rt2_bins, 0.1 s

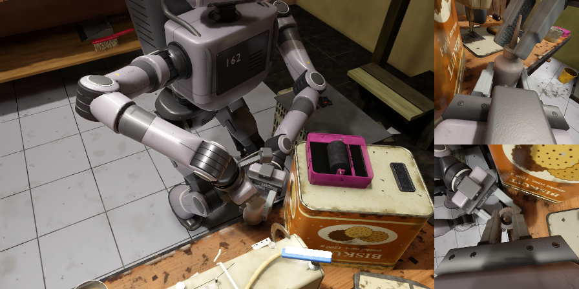R 499 -307 859, 15 51 -85, 96 -28 0, 24. L 499 -306 801, 42 -89 -15, -90 -43 0, 47. Camera 816 -703 1530, -53 47 -71, 67 75 -1

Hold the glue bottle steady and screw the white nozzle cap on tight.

0 128 128 128 128 128 95 211 128 128 128 128 128 128 149
